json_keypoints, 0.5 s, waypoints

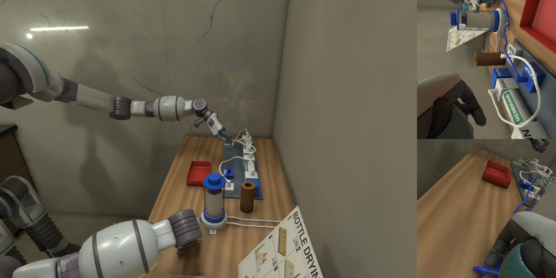R 686 -47 1, -16 3 -99, 18 98 0, 0, tips 24 42 132, 27 71 135, 9 54 90. L 842 503 159, 81 7 -58, -12 99 -5, 13, tips 24 -35 133, 26 -82 135, 9 -54 93. Base. Camera 841 -648 724, -10 89 -44, 99 11 -1
{"right": {"points": [704.9, -50.1, 119.2, 684.0, -56.6, 0.8, 687.6, -36.8, 0.8], "thumb": [24.1, 42.1, 132.3], "index": [27.1, 71.1, 134.5], "middle": [8.7, 54.1, 90.1]}, "left": {"points": [744.9, 494.7, 229.0, 840.3, 519.5, 158.6, 844.3, 487.2, 160.2], "thumb": [24.3, -35.0, 133.3], "index": [26.1, -81.6, 135.3], "middle": [8.9, -54.4, 92.5]}, "base": [0.0, 0.0, 0.000]}

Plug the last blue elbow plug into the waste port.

{"right": {"points": [704.8, -50.9, 117.5, 683.9, -57.3, -0.9, 687.5, -37.6, -1.0], "thumb": [27.1, 62.2, 122.8], "index": [31.0, 52.7, 123.8], "middle": [8.7, 53.9, 82.5]}, "left": {"points": [744.9, 494.7, 229.0, 840.4, 519.1, 158.6, 844.3, 487.6, 160.2], "thumb": [24.5, -34.2, 133.3], "index": [26.1, -80.8, 134.8], "middle": [8.9, -54.5, 92.3]}, "base": [-0.1, 0.1, 0.001]}
